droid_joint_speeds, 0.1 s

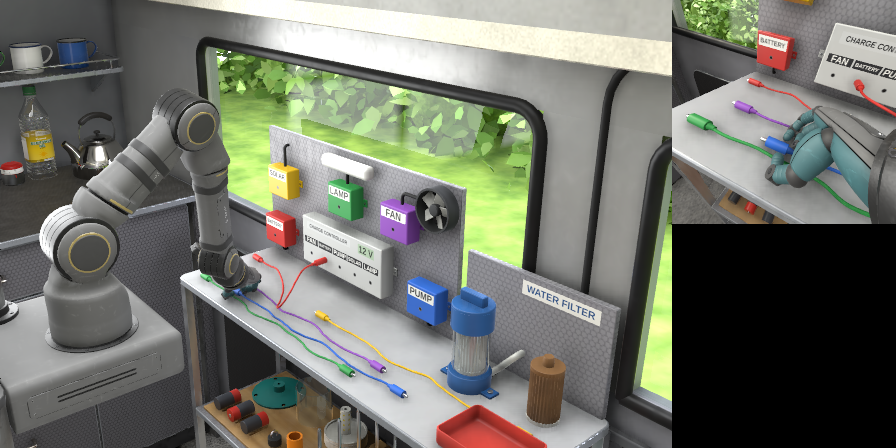R joints 4 43 15 130 -26 -36 40, 436 173 1, -2 55 -84, 100 3 0, 13, tips 14 22 90, 14 57 92, 5 37 62. Torso joints 579. Base. Camera -295 -1134 747, 57 74 -37, 79 -61 -1

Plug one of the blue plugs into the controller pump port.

[0.00, 0.00, 0.00, 0.00, 0.00, 0.00, 0.00, 0.83, 0.002, -0.009, 0.009, 0.000, 0.000, 0.000, 0.000, 0.000, 0.000, 0.000, 0.000, 0.000, 0.00]
